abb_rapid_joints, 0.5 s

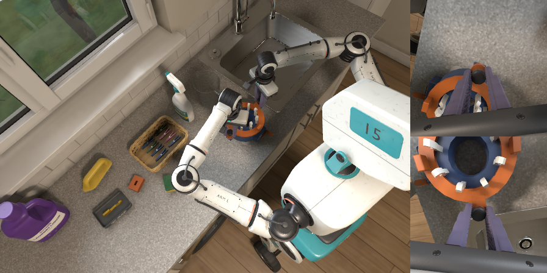R joints 107 23 -100 89 106 -87 162, 479 -82 108, 0 0 -100, 99 -14 0, 25. L joints 99 31 -87 100 -81 96 -160, 444 110 108, 0 0 -100, 77 64 0, 25. Torso joints 378. Base. Camera 39 439 1211, 37 -20 -91, -60 -79 -8
T_ROB_R: MoveAbsJ [107.5,22.9,-100.0,88.9,106.0,-87.4,162.4], vmax, fine, tool0;
T_ROB_R: g_MoveTo 25.4;
T_ROB_L: MoveAbsJ [98.7,30.8,-87.0,100.2,-81.4,96.1,-160.1], vmax, fine, tool0;
T_ROB_L: g_MoveTo 25.4;
Set_torso [377.5];
Set_base [0.0,0.0,0.0];

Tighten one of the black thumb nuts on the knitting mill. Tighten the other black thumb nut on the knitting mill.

T_ROB_R: MoveAbsJ [107.4,22.9,-100.0,88.9,106.0,-87.4,162.4], vmax, fine, tool0;
T_ROB_R: g_MoveTo 40.4;
T_ROB_L: MoveAbsJ [98.7,30.8,-87.0,100.2,-81.4,96.1,-160.3], vmax, fine, tool0;
T_ROB_L: g_MoveTo 35.4;
